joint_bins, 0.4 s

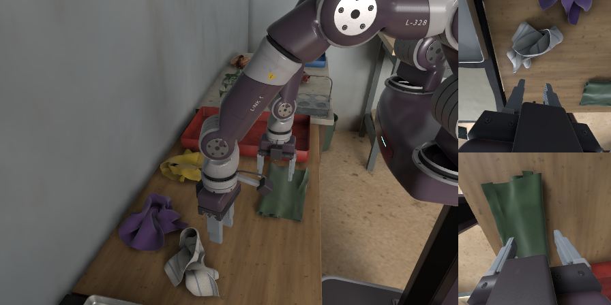R joints -25 50 18 103 1 9 -68, 392 -36 844, 1 0 -100, 100 4 1, 78. L joints 12 25 51 70 0 33 -22, 466 277 915, 1 0 -100, -17 -98 0, 40. Torso joints 774. Base. Camera 319 734 1419, 22 -81 -55, -97 -26 -2

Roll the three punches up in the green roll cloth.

128 132 129 125 128 126 129 203 128 128 128 128 128 128 128 109 128 128 128 128
